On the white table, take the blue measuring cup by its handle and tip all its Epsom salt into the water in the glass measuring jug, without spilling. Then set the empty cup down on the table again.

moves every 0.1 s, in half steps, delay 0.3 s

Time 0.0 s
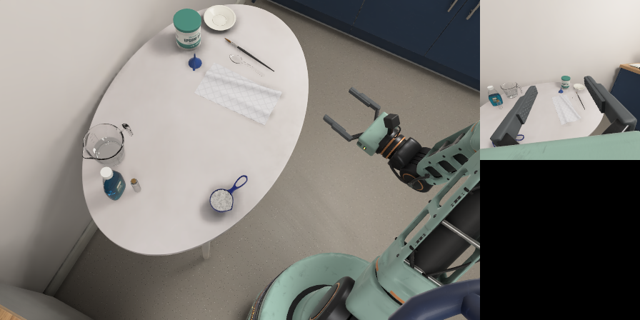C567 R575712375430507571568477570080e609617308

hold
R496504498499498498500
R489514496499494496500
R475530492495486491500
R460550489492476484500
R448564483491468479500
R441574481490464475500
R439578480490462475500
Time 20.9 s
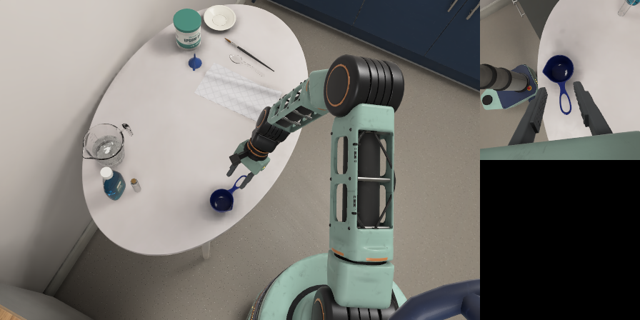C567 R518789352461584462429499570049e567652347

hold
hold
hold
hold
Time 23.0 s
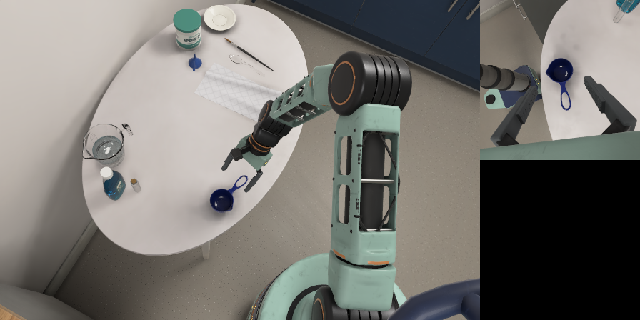C567 R519784352461584462429499570080e567647345

hold
hold
hold
hold
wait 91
done
